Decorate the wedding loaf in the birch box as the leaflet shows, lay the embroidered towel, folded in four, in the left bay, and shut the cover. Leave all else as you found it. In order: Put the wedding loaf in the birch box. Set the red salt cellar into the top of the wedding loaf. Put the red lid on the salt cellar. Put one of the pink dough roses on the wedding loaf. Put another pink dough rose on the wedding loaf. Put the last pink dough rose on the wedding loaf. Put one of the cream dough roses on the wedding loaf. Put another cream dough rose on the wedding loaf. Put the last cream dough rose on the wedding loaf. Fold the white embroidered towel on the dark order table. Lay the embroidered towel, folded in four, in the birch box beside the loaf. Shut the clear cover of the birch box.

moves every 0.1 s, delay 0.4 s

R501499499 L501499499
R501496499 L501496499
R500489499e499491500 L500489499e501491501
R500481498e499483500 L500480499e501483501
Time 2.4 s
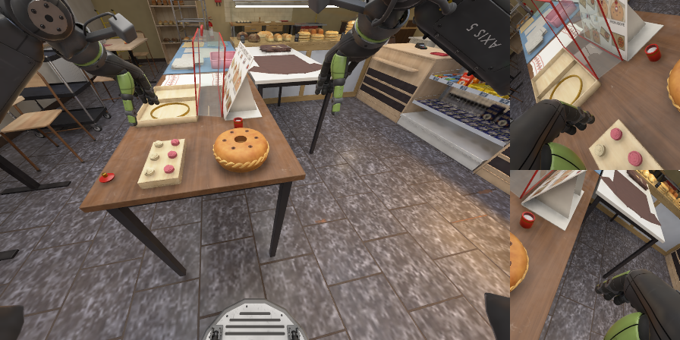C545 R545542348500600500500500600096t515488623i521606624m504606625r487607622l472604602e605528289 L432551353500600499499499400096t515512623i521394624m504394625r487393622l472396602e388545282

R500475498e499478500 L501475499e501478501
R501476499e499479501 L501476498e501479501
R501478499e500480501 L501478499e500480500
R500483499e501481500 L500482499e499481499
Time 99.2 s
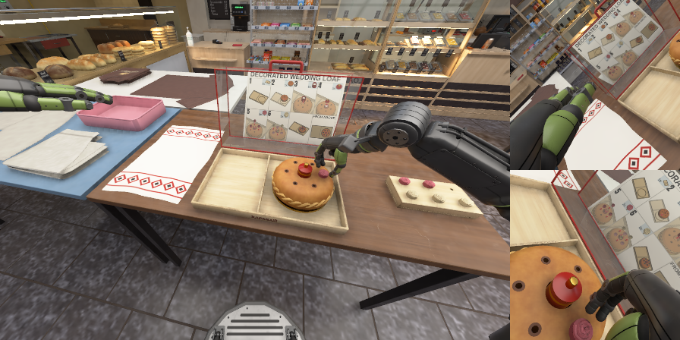C544 R557589340500600500459500591033t515523624i524571625m506571625r490541564l479539559e625565273 L419546311508598515451517414029t555396574i527356596m504347602r482355597l460375583e369553238

R564496507500497500500
R564499507500497500500
R563499507
R562502505
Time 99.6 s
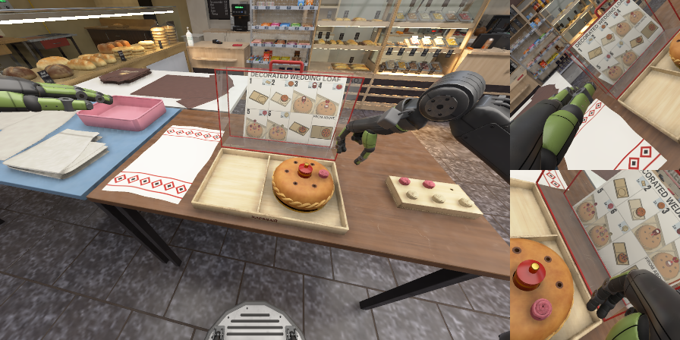C544 R574578343500600500458500591042t514518624i524576625m506576625r490540566l479539559e628560268 L419546311509598515451517415029t555396574i527356596m504347602r482355597l460375583e369553237

R561505503500501499500
R561511500500504499500
R560516498501507500500
R558521495501510500500
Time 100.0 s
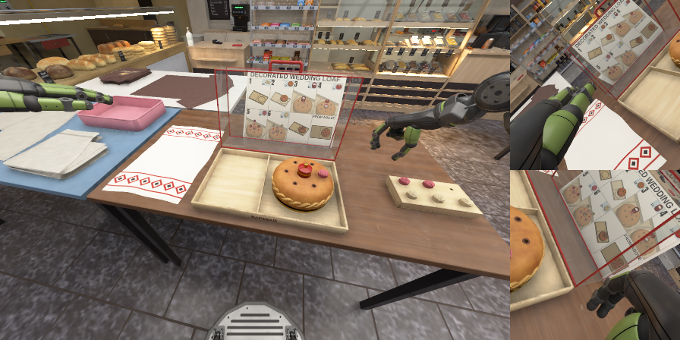C544 R601578346499600500455500589043t514518624i524576625m506576625r490540566l479539559e632559259 L419546311508598515451517415029t555396574i527356596m504347602r482355597l460375583e369553237

R556525493500512499500
R549526493500512499500
R540526494500511499500
R529523496500509499500
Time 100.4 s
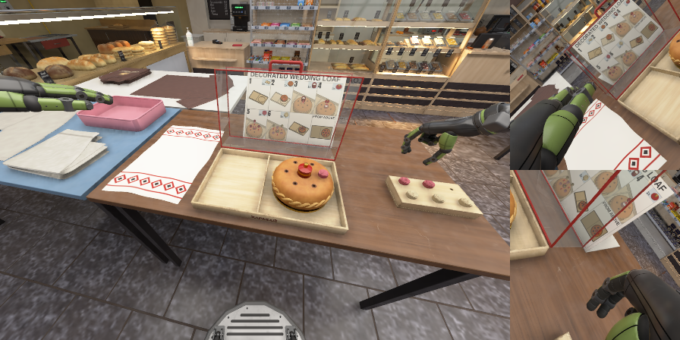C544 R624583346499600500460500592043t514518624i524576625m506576625r490540566l479539559e634559255 L419546311508598515451517415029t555396574i527356596m504347602r482355597l460375583e369553237

R518519497500506499500
R509511498
R502503499500501500500
R499499500
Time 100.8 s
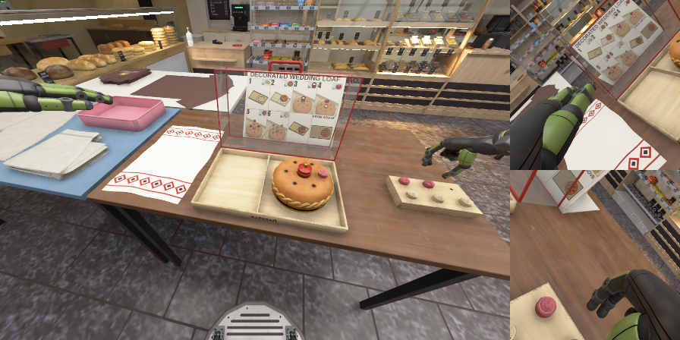C544 R647596343500600500478500598043t514518624i524576625m506576625r490540566l479539559e635560250 L419546311508598515451517415029t555396574i527356596m504347602r482355597l460375583e369553238

hold
R499499500
R499507498
R498517495500499499500
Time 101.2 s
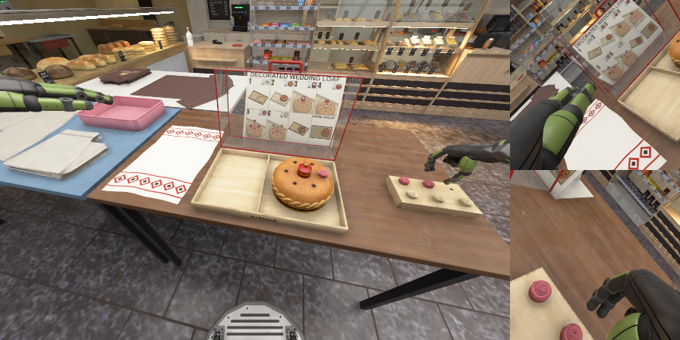C544 R651600343500600500482500598043t514518624i524576625m506576625r490540566l479539559e635561249 L419546311508598515451517414029t555396574i527356596m504347602r482355597l460375583e369553238

R498521496
R499519498t501505500i500497500m500497500
R499512499t501513500i500488500m500488500
hold
Rt500501500i500499500m500499500
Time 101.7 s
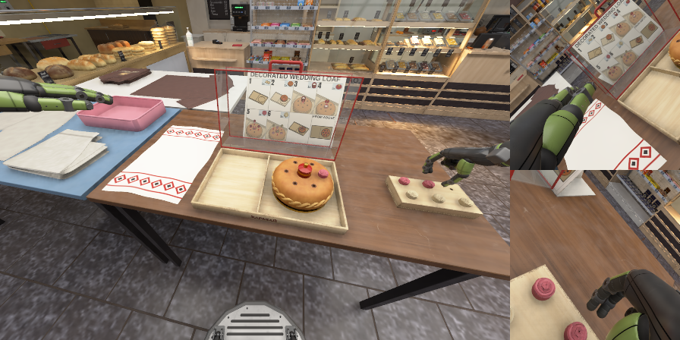C544 R650603342500600500481500598043t514518624i524576625m506576625r490540566l479539559e635561248 L419546311508598515451517415029t555396574i527356596m504347602r482355597l460375583e369553238

Rt500503499i500500499m500499499r500501498l500500499
R500499500t500504499r500500497l501500497
R500498500t500506499i500497499m500496499
R499490500r500500497
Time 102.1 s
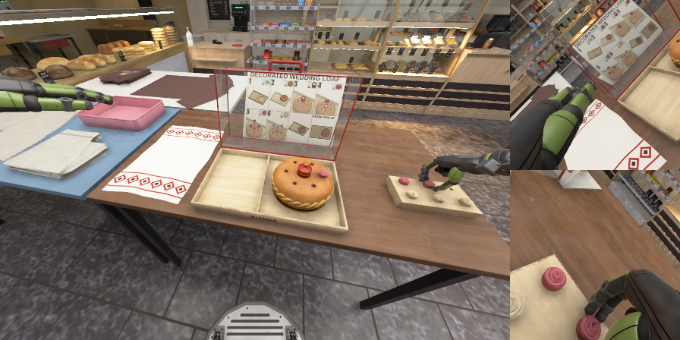C544 R650609342501600500481500598026t515527624i524567626m506568626r490540566l479539559e635562247 L419546311508598515451517415029t555396574i527356596m504347602r482355597l460375583e369553238

R499480500l500501498
R497473501r500501498
R493472501500498500500r500501498l500501498
R481469504500494500500e500493505
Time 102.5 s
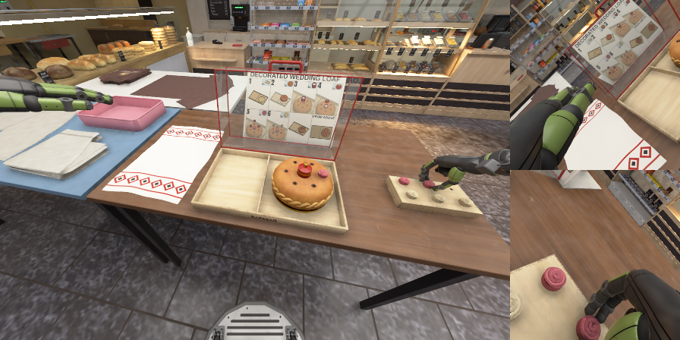C544 R650609342501600500481500598026t515528624i524568625m506568625r490540563l479539557e635562247 L419546311508598515451517415029t555396574i527356596m504347602r482355597l460375583e369553238

R467466507500491500500
R455467509500489500500
R448471508500488500500
R444474506500488501500
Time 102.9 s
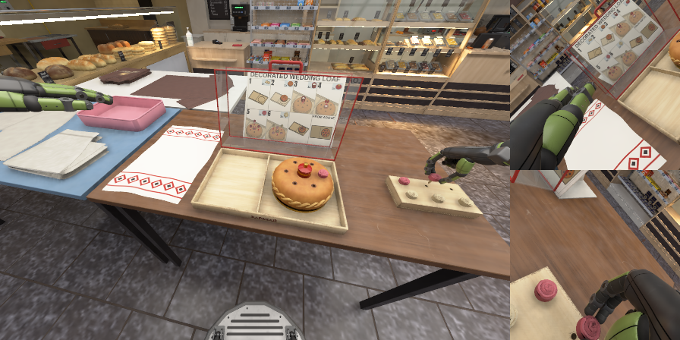C544 R650601342501600500481500598025t515528624i524568625m506567625r490541561l479540555e635561248 L419546311508598515451517415029t555396574i527356596m504347602r482355597l460375583e369553238

R443477504500488501500
R442482501500489500500
R441487497500490500500
R440492493500492501500
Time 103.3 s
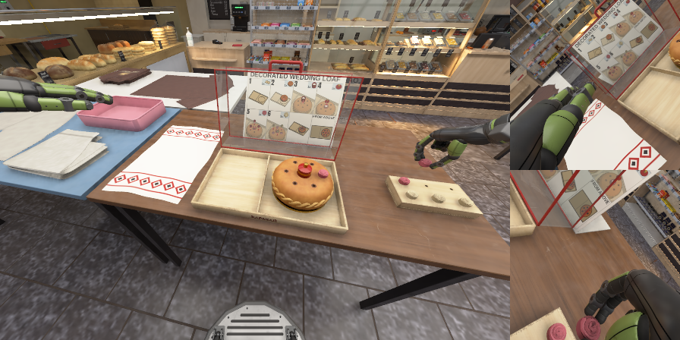C544 R632586345501600500465500594024t515528624i524567625m506567625r490541560l479540554e634559252 L419546311508598515451517414029t555396574i527356596m504347602r482355597l460375583e369553238

R440496491500493501500
R440499490500494501500e495499513
R440500489500494501500
R440500488500494500500
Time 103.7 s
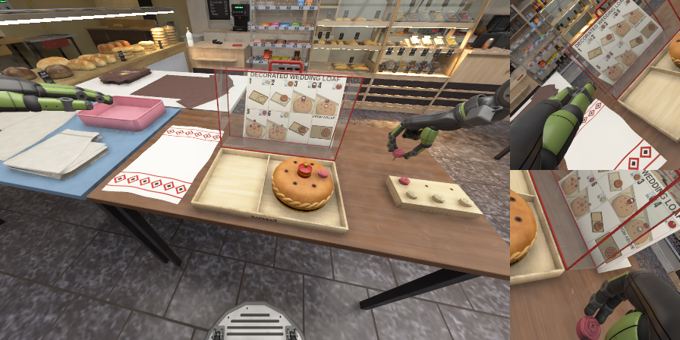C544 R610579346501600500452500588024t515528624i524567625m506567625r490541560l479540554e632559258 L419546311508598515451517414029t555396574i527356596m504347602r482355597l460375583e369553238

R440500489500494500500
R440500489500493501500
R441500489499493501500
R446501489499495500500
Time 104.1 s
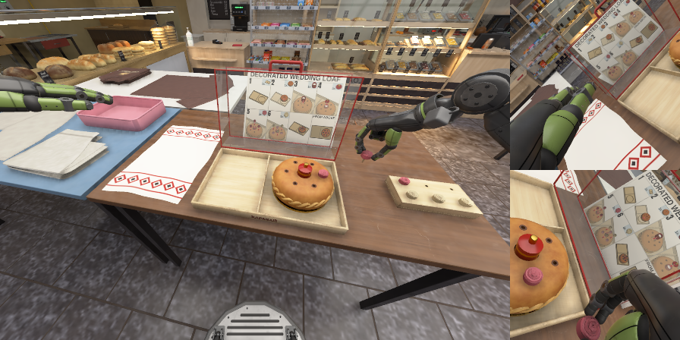C544 R581578342500600501442500582024t515528624i524567625m506567625r490541560l479540554e630559263 L419546311508598515451517414029t555396574i527356596m504347602r482355597l460375583e369553238

R452501490500496500500e481497526
R462505493501496501500
R473511496
R482515498
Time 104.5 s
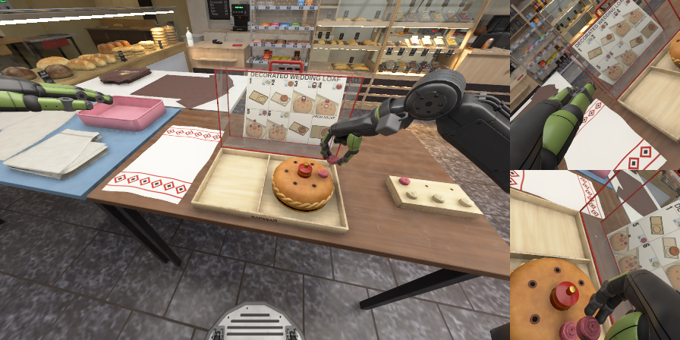C544 R558578338500600501435500576024t515528624i524567625m506567625r490541560l479540554e624561275 L419546311508598515451517414029t555396574i527356596m504347602r482355597l460375583e369553238

R487515499
R493510500
hold
R501500499
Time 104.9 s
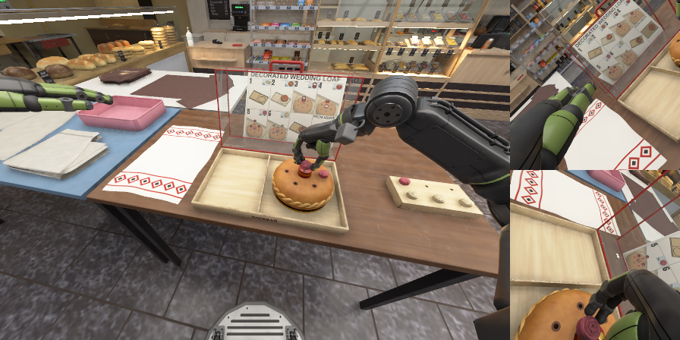C544 R538581334500600501431500572024t515528624i524567625m506567625r490541560l479540554e617561284 L419547311509598515451517415029t555396574i527356596m504347602r482355597l460375583e369553237

hold
hold
hold
hold
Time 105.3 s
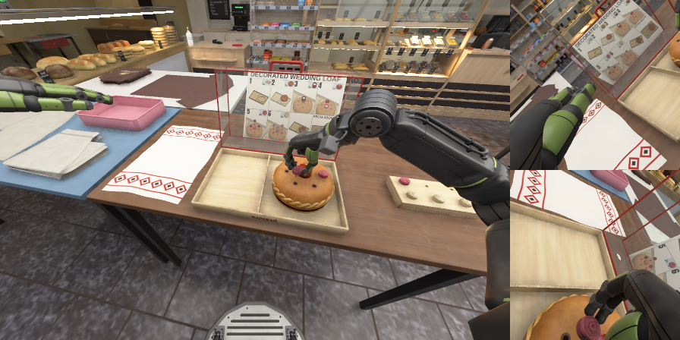C544 R534586335500600500431500572024t515528624i524567625m506567625r490541560l479540554e615564286 L419547311508598515451517414029t555396574i527356596m504347602r482355597l460375583e369553237

R503499499
hold
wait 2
R500500498
R500501497
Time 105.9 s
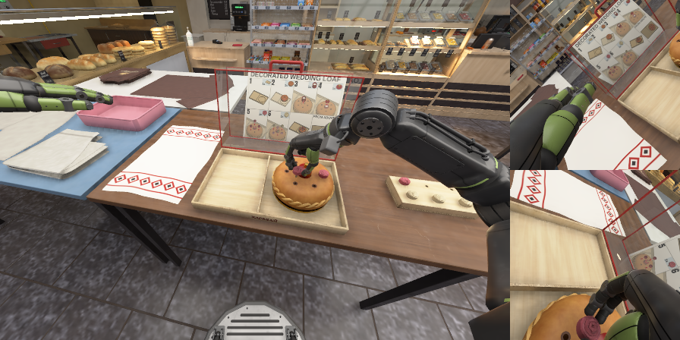C544 R534586334500600501431500572024t515528624i524567625m506567625r490541560l479540554e616564285 L419546311509598515451517414029t555396574i527356596m504347602r482355597l460375583e369553237

R500503496
R501503495t501504499i499498500
R501503495
R500503496
R500504496
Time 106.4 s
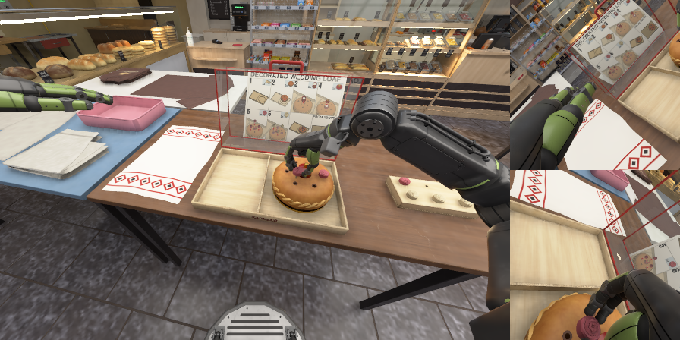C544 R534586334500600501431500572024t515528624i524567625m506567625r490541560l479540554e616564285 L419546311509598515451517414029t555396574i527356596m504347602r482355597l460375583e369553237

R500504496
R501505497
R501505498
R501505499
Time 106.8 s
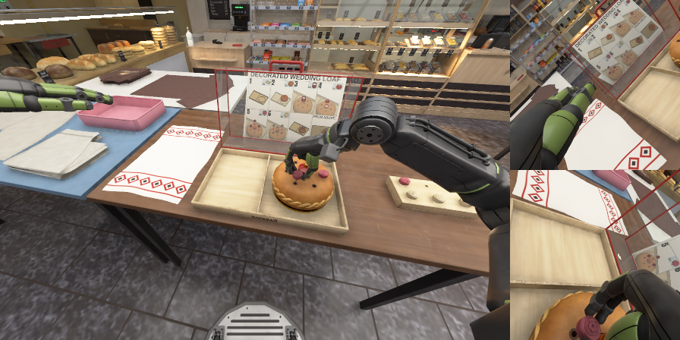C544 R534588332500600501431500572024t516529624i523567625m506567625r490541560l479540554e617565284 L419546311508598515451517414029t555396574i527356596m504347602r482355597l460375583e369553237

R501505500
R501505499
R501505499
R500505499
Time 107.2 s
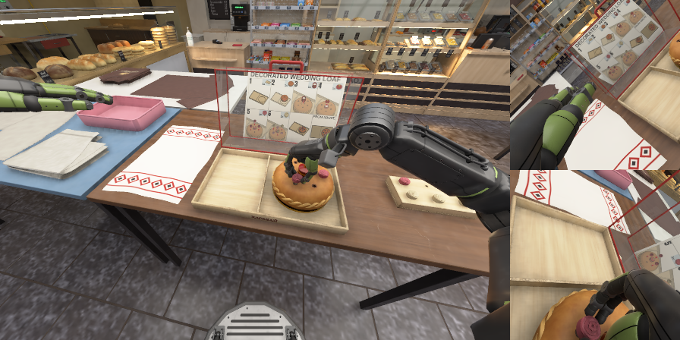C544 R534591331500600501431500572023t516529624i523567625m506567625r490541560l479540554e617566284 L419546311509598515451517414029t555396574i527356596m504347602r482355597l460375583e369553237

R501505499
R501505499
R501504499
hold
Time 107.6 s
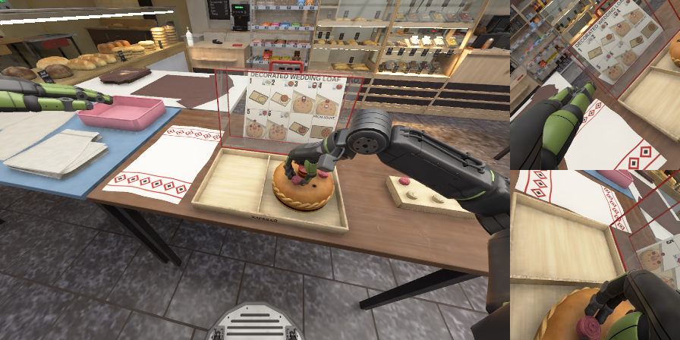C544 R534593332500600501431499572023t516529624i523567625m506567625r490541560l479540554e617567283 L419546311509598515451517414029t555396574i527356596m504347602r482355597l460375583e369553237

hold
R501499499
hold
hold
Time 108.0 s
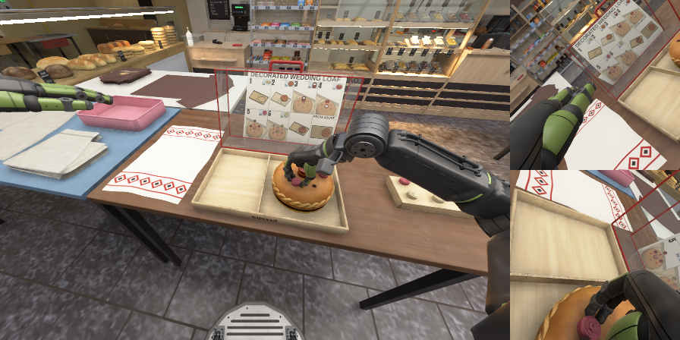C544 R534595332500600501431499572023t515529624i523567625m506567625r490541560l479540554e617568283 L419546311509598515451517414029t555396574i527356596m504347602r482355597l460375583e369553237

hold
hold
hold
Rt500501500i500499500m500499500
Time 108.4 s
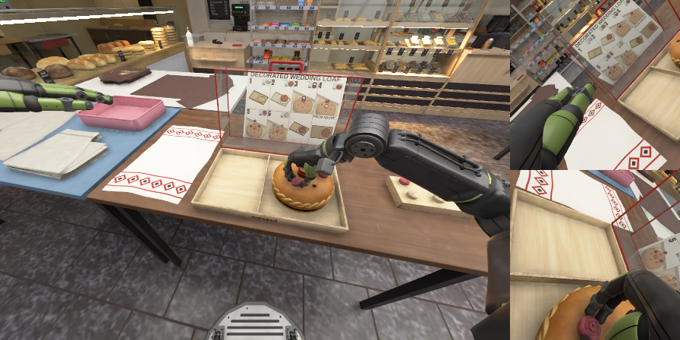C544 R534595332500600501431500572023t515529624i523567625m506567625r490541560l479540554e618568283 L419546311509598515451517414029t555396574i527356596m504347602r482355597l460375583e369553237

R500499499t500501500i500499500m500499500
Rt500498500i500502500m500502500
Rt500497500i500504500m500504500
hold
Ri500501500m500502500
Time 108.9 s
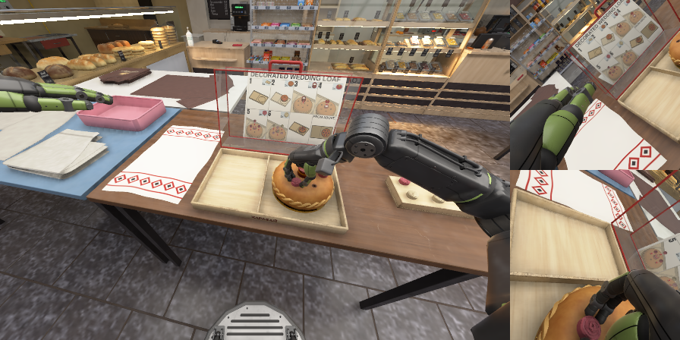C544 R534595332500600501431500572023t515529624i523567625m506567625r490541560l479540554e618568283 L419546311509598515451517414029t555396574i527356596m504347602r482355597l460375583e369553237

Rt500497500r500500502l500500502
Ri501500500r500500503l500498503
R501494499t500497500i500501500r499501503
R501483499i500501500m500501500r500500502l500499503
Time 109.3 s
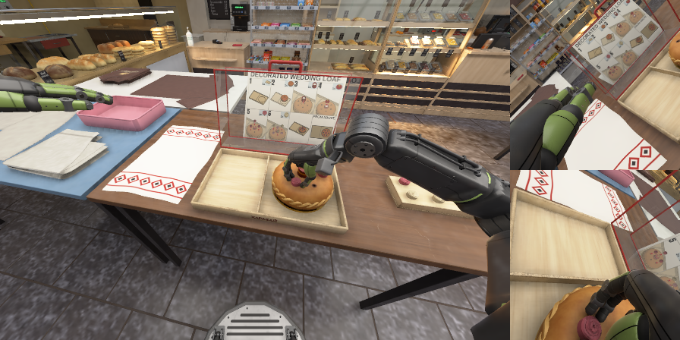C544 R534595332500600501431500572028t515527624i523570625m506570625r490541560l479540554e617568283 L419546311508598515451517414029t555396574i527356596m504347602r482355597l460375583e369553237

R505472501499500500500r500500502
R513465502
R526467505500501500500t500494500i500505500m500505500r500500502l501500501
R543477509500502500500r500499501
R555488513500504500500r500499501
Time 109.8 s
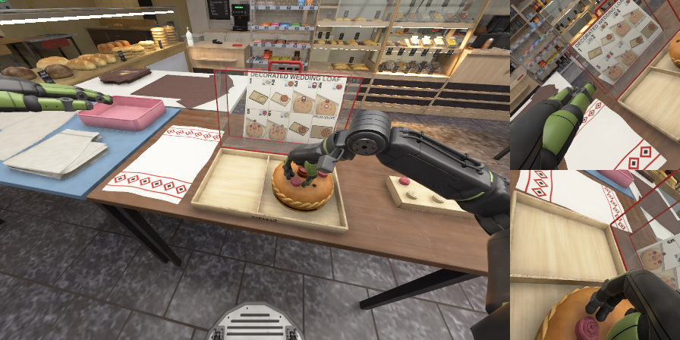C544 R534593331500600500431500572033t515523624i524571625m506571625r490541563l479539557e617567283 L419546311508598515451517414029t555396574i527356596m504347602r482355597l460375583e369553237

R559495514500505500500
R559497514500505500500
R559498515500505499500
R559498515500506499500
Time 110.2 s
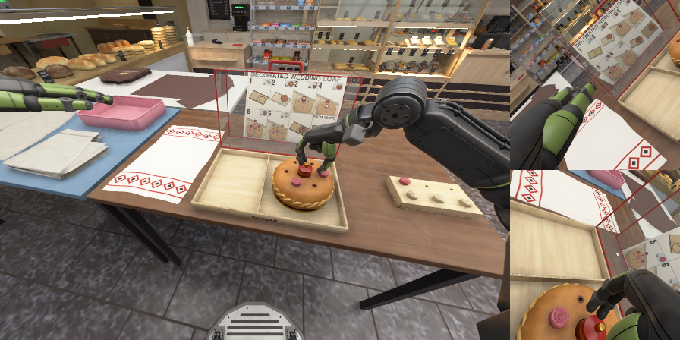C544 R545579334500600500432500573041t515519624i523575625m506575625r490541565l479539559e621562280 L419547311509598515451517415029t555396574i527356596m504347602r482355597l460375583e369553237

R559499515500506500500e509494483
R559499514500506500500
R559500512500507499500
R559504509500509499500
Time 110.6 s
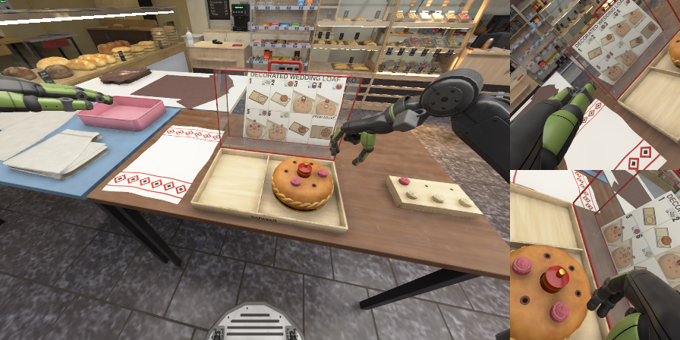C544 R566578340500600500437500577044t515517624i523576625m506576625r490540566l479539559e628561269 L419546311508598515451517415029t555396574i527356596m504347602r482355597l460375583e369553237

R559509505501513500500
R557515500501516500500
R555521495500519499500
R547527494500518499500
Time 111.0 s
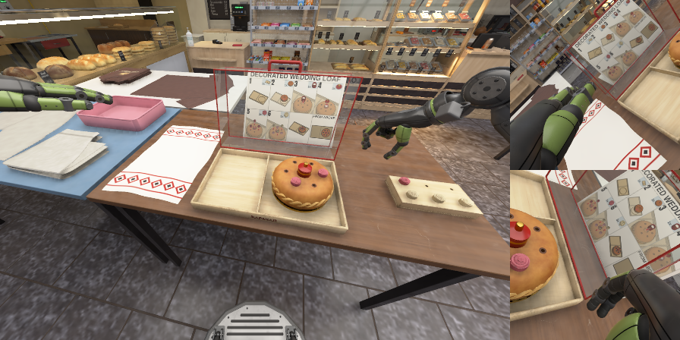C544 R595578347500600499445501583044t515517624i523576625m506576625r490540566l479539559e631559263 L419546311508598515451517414029t555396574i527356596m504347602r482355597l460375583e369553238

R534533495500513499500
R522533497500509499500
R513526498500506500500
R506516499
